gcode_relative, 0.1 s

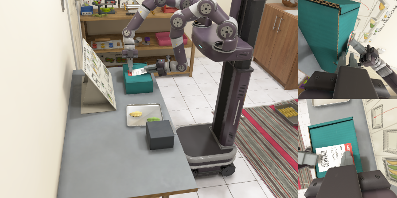R 558 1 97, 2 45 -89, 100 -1 2, 0. L 461 14 101, 90 -36 -23, 25 0 97, 13. Base. Camera 706 1503 888, -14 -82 -56, -99 17 1

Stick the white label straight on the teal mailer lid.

T1 G91 G1 X0.1 Y-0.1 Z-0.4
T2 G91 G1 X0.3 Y0.2 Z0.8
